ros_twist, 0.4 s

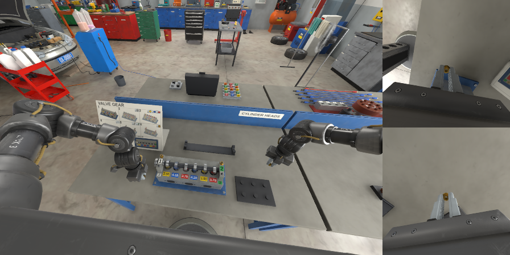R 501 -407 55, 0 0 -100, -45 -89 0, 12. L 351 287 70, 1 -1 -100, 100 10 1, 12. Base. Camera 127 9 737, 66 7 -75, 11 -99 0

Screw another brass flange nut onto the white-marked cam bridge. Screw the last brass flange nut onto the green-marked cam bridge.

right_twist: {linear: {x: -0.058, y: 0.145, z: 0.060}, angular: {x: -0.01, y: 0.00, z: 1.36}}
right_gripper: {position: 0.008}
left_twist: {linear: {x: 0.050, y: -0.121, z: 0.187}, angular: {x: 0.00, y: 0.01, z: 0.23}}
left_gripper: {position: 0.008}
cmd_vel: {linear: {x: 0.000, y: 0.000}, angular: {z: 0.000}}
